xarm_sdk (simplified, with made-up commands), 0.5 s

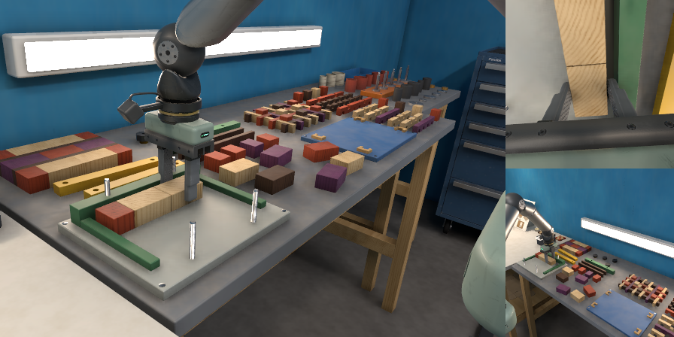R 575 226 39, 0 0 -100, 100 0 0, 47. Base. Camera 100 683 351, 54 -75 -38, -79 -60 7
arm.set_servo_cartesian([574.9, 226.2, 38.9, -179.9, 0.1, 90.0])
arm.set_gripper_position(360)
base.move(0.0, 0.0, 0.0)

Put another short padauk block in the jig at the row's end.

arm.set_servo_cartesian([579.6, 213.7, 85.5, -179.9, 0.0, 90.3])
